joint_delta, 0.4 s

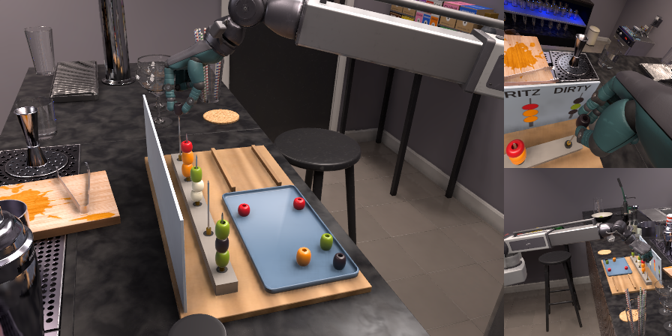R joints 43 99 288 6 -59 18, 729 -568 152, 25 16 -95, 56 -83 0, 12, tips 14 34 121, 24 62 123, 6 59 123, -8 30 70, -17 31 62. Torso joints 699. Base. Camera 1088 220 471, -50 -73 -47, -84 55 4

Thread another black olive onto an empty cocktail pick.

R502468495504531494488t501504499i500498500m500497499r500500499l501500501 B500500500
